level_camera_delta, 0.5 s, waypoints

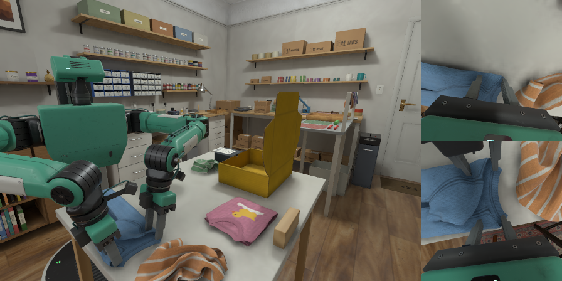R -238 381 394, 14 98 16, 74 0 -67, 40. L -162 384 481, -13 98 -15, 73 -1 -68, 43. Base. Camera 401, 0 25 97, 100 0 0

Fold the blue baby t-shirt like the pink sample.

R500502500 L501503500500500500497 B500500500
